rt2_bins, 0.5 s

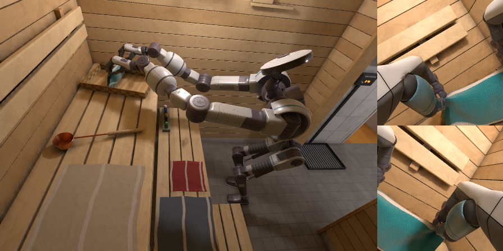R 1152 -248 574, 65 2 -76, 76 0 65, 0, tips 20 48 152, 31 59 154, 6 63 154. L 1147 -61 574, 64 -2 -77, -77 0 -64, 0, tips 23 -46 153, 30 -65 155, 6 -62 154. Base. Camera 593 1005 1230, 1 -72 -69, -99 -11 11

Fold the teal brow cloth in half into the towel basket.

0 101 129 118 131 135 131 255 128 128 128 128 128 128 128 128 128 102 132 117 126 134 126 255 128 128 128 128 128 128 128 128 128 128 128 128
